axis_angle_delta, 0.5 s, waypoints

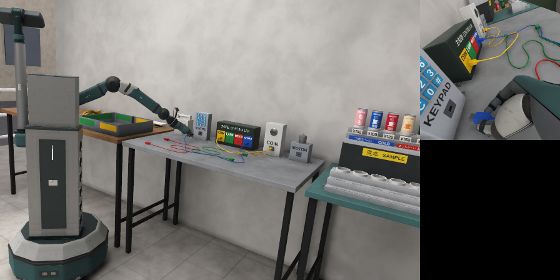R 139 -792 847, 63 -55 -54, -76 -57 -30, 5, tips 16 33 125, 15 61 125, 7 45 63. Base. Camera -1942 -469 1293, 95 -21 -22, -20 -98 9

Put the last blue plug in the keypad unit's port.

position: 1.1 -4.0 0.2; rotation: -0.64 0.63 0.45 16.7; gripper: 0.0; thumb: 0.2 1.4 -0.5; index: 0.2 -1.4 -0.5; middle: 0.0 0.0 0.0
base: 0.0 0.0 0.0
